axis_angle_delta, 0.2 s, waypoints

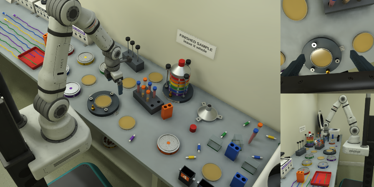R 416 70 141, 0 -1 -100, -12 -99 1, 110. Base. Camera -146 -852 1203, 43 54 -72, 79 -62 0

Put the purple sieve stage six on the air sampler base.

position: -4.7 11.6 -1.3; rotation: 0.70 0.11 0.71 0.8
base: 0.0 0.0 0.0
